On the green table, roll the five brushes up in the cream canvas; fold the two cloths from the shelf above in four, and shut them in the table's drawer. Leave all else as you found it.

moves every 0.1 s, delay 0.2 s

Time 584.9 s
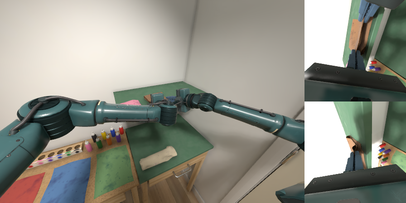C531 R521571377437531572512595470003e614557291 L500569366479533592512594469003e439539297 E488530

R500500499500500500510 L500499500500500500510
R500499500500500500505 L500499500500500500505
R500498500500500500509 L500499500501500500504
R500497500 L500498500
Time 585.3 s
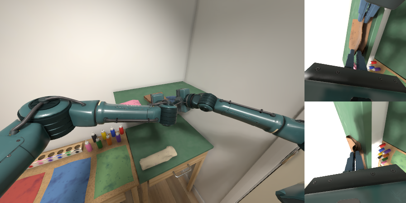C531 R521571377437531571513594470009e614557291 L500569366479533592513594469012e439539297 E488530

R500497500501500500506 L501497500500500501506
R501497500 L501497500
R501498500 L500498500500500500500
hold
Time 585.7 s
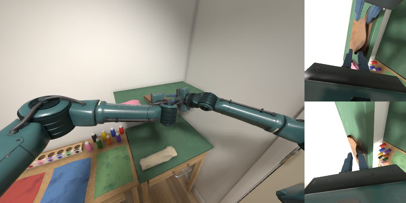C531 R521570377437531572513595470017e614557291 L500568366479532592512595470018e440539297 E488530

hold
hold
R501499498 L501500497
R503499495 L502499494e502497500
R506498492 L502498490e500495500
